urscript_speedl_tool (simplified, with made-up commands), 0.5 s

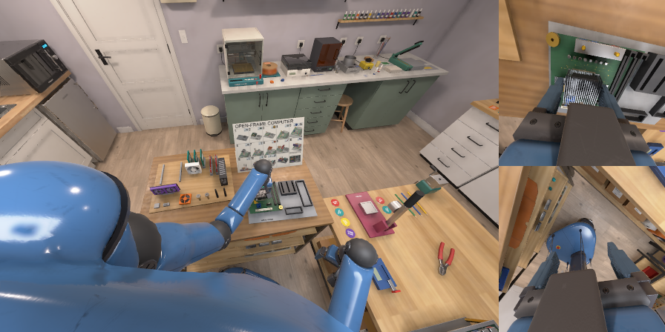R 318 748 96, 0 100 0, 82 0 -58, 94. L 60 787 430, 0 100 0, 99 0 12, 68. Base. Head 20 52. Camera 1703, 0 79 61, 100 0 0

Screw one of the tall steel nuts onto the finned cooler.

right: speedl(in_tool([0.000, 0.000, 0.000, 0.00, 0.00, 0.00]), a=5)
right: rq_move(0)
left: speedl(in_tool([-0.001, -0.004, -0.054, 0.00, 0.00, -0.02]), a=5)
left: rq_move(72)
set_base([0.000, 0.000, 0.000])
set_head([0.00, 0.00])
